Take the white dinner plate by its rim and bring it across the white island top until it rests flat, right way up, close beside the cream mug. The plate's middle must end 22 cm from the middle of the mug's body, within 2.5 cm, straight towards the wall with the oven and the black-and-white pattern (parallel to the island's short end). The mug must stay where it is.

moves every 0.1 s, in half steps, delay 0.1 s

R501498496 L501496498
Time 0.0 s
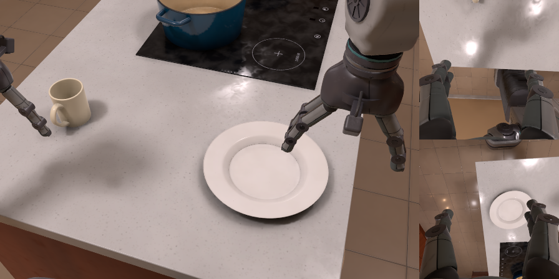C548 R548613345500600500405500532126t500425646i512574647m488574647e572593261 L410636384500600500595500468126t500575645i512426647m488426647e348612322

R501500498501494502500t500506500i500494500m500494500
R502502501504484505500t500512500i500489500m500489500
R505506505504472507500t500511500i500489500m500489500
R508510508506462509500t500509499i500490499m500490499 L501498496
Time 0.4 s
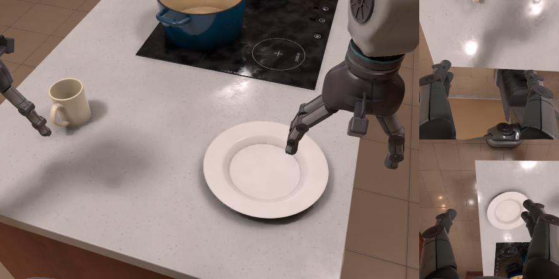C548 R549614346496600502402496517108t500437646i512562647m488562647e574594261 L410636384500600500595500468126t500575645i512426647m488426647e348612322

R509514510509456510500t500507500i500489500m500489500
R511516511509454512500t500506500i500489500m500489500
R512520513509452512500t500506500i500488500m500488500
R512522513511452511500t500506500i500489500m500489500
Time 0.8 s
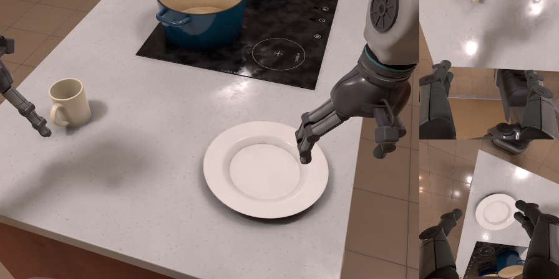C548 R550618349487599505402488486089t500444646i512550647m488550647e579600262 L410636384500600500595500468126t500575645i512426647m488426647e348612322

R510524514515452510500t500507500i500489500m500489500 L499496498
R510526514515452510500t500508500i500488500m500488500
R510530514517452508500t500509500i500488500m500488500e519528507
R511532516517452508500t500509500i500488500m500488500e518528505
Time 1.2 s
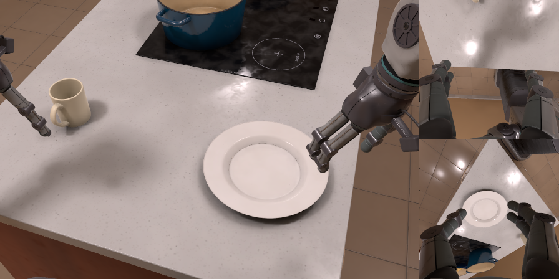C548 R552624353478597510415485450067t500453646i512536647m488536647e584606262 L410636384500600500595500468126t500575645i512426647m488426647e348612322

R513532517519454507500t500509500i500488500m500488500
R511532518521456507500t500509500i500495500m500495500
R512536515521454507500t500512500i500495500m500495500
R511536518521454507500t500512500i500497500m500497500
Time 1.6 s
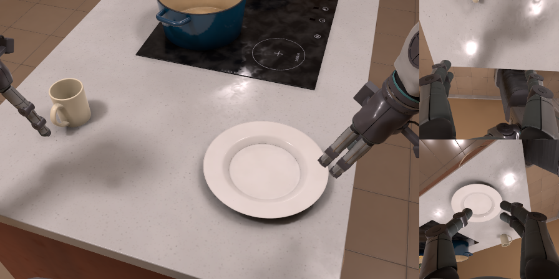C548 R555633358467593514441492419043t500467646i512526647m488526647e589613263 L410636384500600500595500468126t500575645i512426647m488426647e347612322

R511536518522456506500t500501499
R511538518524456506500t500509498i500491498m500491498
R513538517526456505500t500504500i500499500m500499500
R511540518526456505500t500507499i500496499m500496499
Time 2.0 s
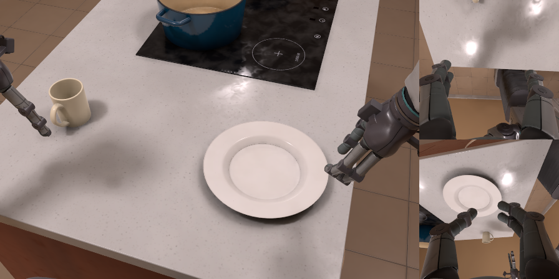C548 R557642362458589518472506404030t500474645i512521646m488521646e593622263 L410636384500600500595500468126t500575645i512426647m488426647e347612322

R511540518528458505500t500501501i500503501m500503501
R511538518528460503500e512532505
R511538516530460502500e507530504
R511538516532460502500
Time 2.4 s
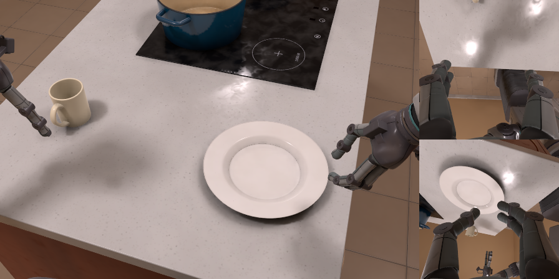C548 R559650366450584522498524403031t500475646i512523647m488523647e596629263 L410636384500600500595500468126t500575645i512426647m488426647e348612322

R511538518532460502500i500501500m500501500
R511538518532460502500
R511538516534460501500
R511536516535462501500
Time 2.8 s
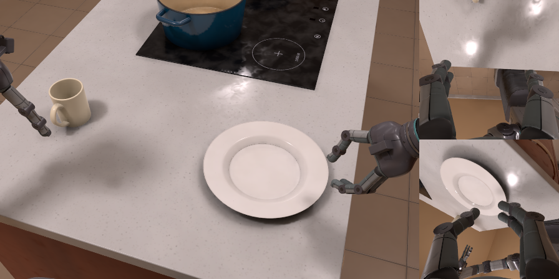C548 R562659371442578525525546415032t500475646i512524647m488524647e598637264 L410636384500600500595500468126t500575645i512426647m488426647e348612322

R509534516537464500500
R508532514537464500500
R508528514537466500500
R508526512537466500500
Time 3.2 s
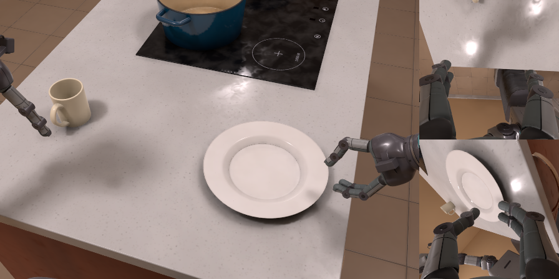C548 R563666375435570529545566440032t500475646i512524647m488524647e599645265 L410636384500600500595500468126t500575645i512426647m488426647e348612322

R507524511537470498500
R506518509533474499500
R505510505525480499500
R501508504518486499500
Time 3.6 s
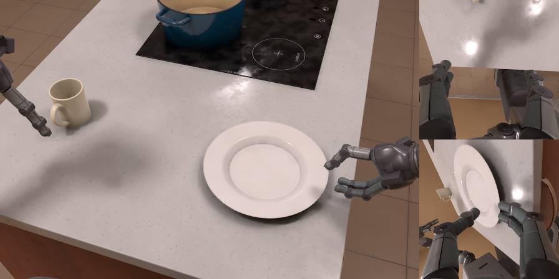C548 R565671377429563531555577467032t500475646i512524647m488524647e599650265 L410636384500600500595500468126t500575645i512426647m488426647e347612322

R499502502512490499500
R500500500508494500500
hold
hold
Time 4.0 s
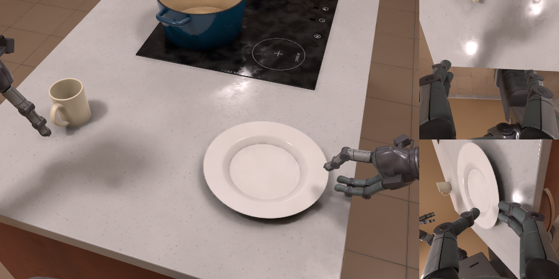C548 R565672378428561532556579475032t500475646i512524647m488524647e599652266 L410636384500600500595500468126t500575645i512426647m488426647e347612322

hold
R499498498
hold
R499496496
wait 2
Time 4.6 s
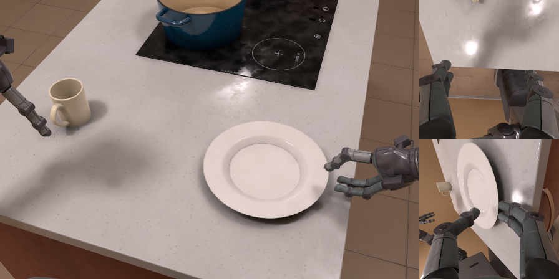C548 R565672378428561532556579475032t500475646i512524647m488524647e599652266 L410636384500600500595500468126t500575645i512426647m488426647e347612322

hold
R498510499499500498500t500504500i500496500m500496500e496498507
R498524499t500506500i500494500m500494500
R496530499t500502499i500498499m500498499
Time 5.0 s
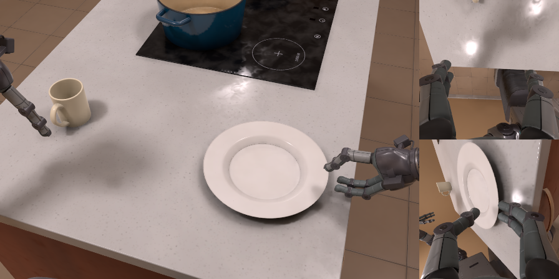C548 R565674378428562532557578475026t500478646i512521647m488521647e599652265 L410636384500600500595500468126t500575645i512426647m488426647e348612322

R492530500t500506499i500496499m500496499
R484520502t500502500i500498500m500498500
R479510506502500499500t500505499i500496499m500496499
R475502509t500508497i500493498m500493498
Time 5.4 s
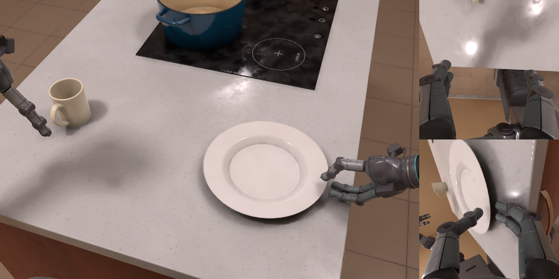C548 R562680379428562532557579475019t500482645i512518646m488518646e599654266 L410636384500600500595500468126t500575645i512426647m488426647e348612322

R474500509t500502500i500498500m500498500
R477498506t500502501i500498501m500498501
R483498505t500501502i500498501m500498501
Rt500503501i500496501m500496501
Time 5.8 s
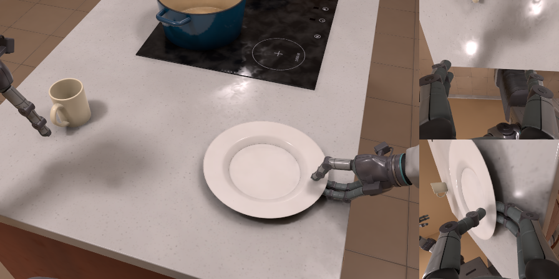C548 R558680381428562532557579475012t500486645i512515646m488515646e598654268 L410636384500600500595500468126t500575645i512426647m488426647e348612322

R498496499t500504500i500501500m500501500
Rt500505500i500501500m500501500
Rt500505500
Rt500505500
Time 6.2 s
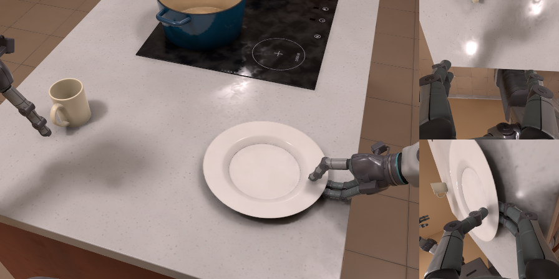C548 R557680381428562532557579475007t500491645i512515647m488515647e598654268 L410636384500600500595500468126t500575645i512426647m488426647e347612322

Rt500501499i500497499m500498499
Rt500503498i500494498m500494498
Rt500507496i500491497m500491497
Rt500509495i500490496m500490496
R497496497
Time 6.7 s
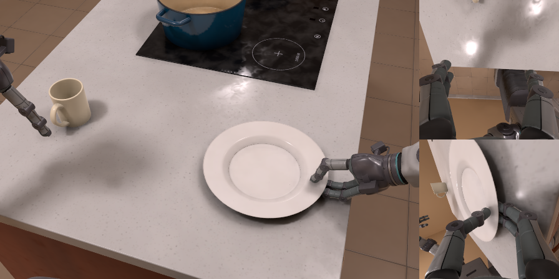C548 R557680381428562532557578475000t500496643i512512646m488512646e598654268 L410636384500600500595500468126t500575645i512426647m488426647e347612322

R490496501t500507497i500491497m500491497
R481496505
R464496514
R446496521 L499498498
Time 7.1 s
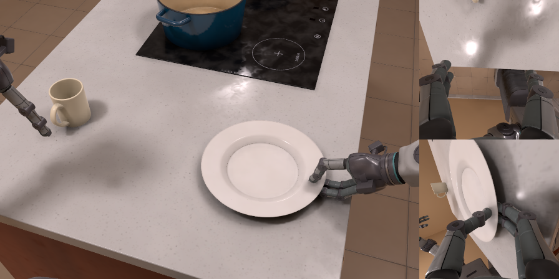C548 R555680382428562532557579476000t500497643i512511646m488511646e597654270 L410636384500600500595500468126t500575645i512426647m488426647e347612322

R429496528
R418496533e471494545
R416496533
R416494533
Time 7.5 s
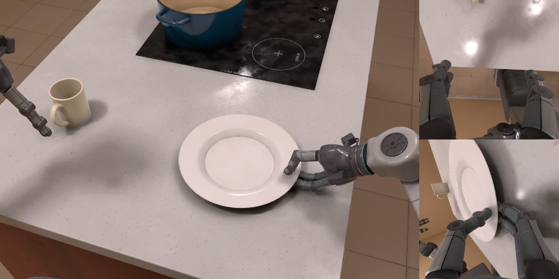C548 R537680390428562532557579476000t500497643i512511646m488511646e592653278 L410636384500600500595500468126t500575645i512426647m488426647e348612322

R418496533
R416496533
R416496533
R416496533
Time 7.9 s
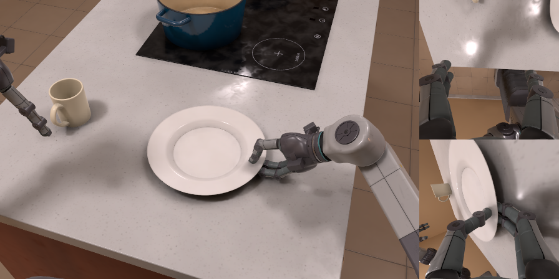C548 R521680397428562532557578476000t500497643i512511646m488511646e583653287 L410636384500600500595500468126t500575645i512426647m488426647e348612322

R416496533e443494551
R420496532
R427494528
R440498523
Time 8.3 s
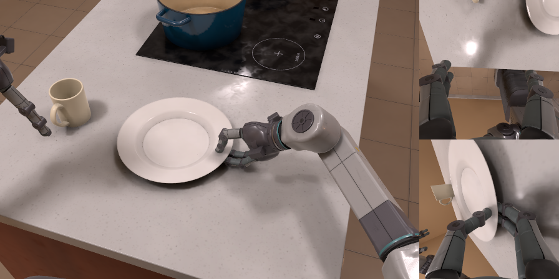C548 R503680405428562532557579476000t500497643i512511646m488511646e572652297 L410636384500600500595500468126t500575645i512426647m488426647e347612322

R457498516
R472496510
R488494503
hold
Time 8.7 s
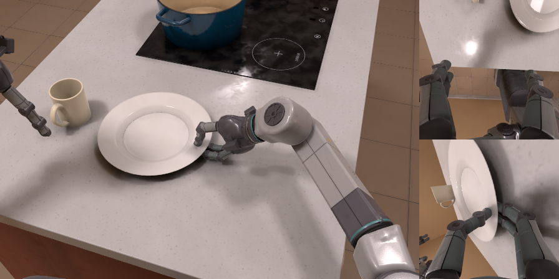C548 R494681409428562532557578475000t500497643i512511646m488511646e567652300 L410636384500600500595500468126t500575645i512426647m488426647e347612322

R501496496
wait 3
R503494495
R503492495
hold
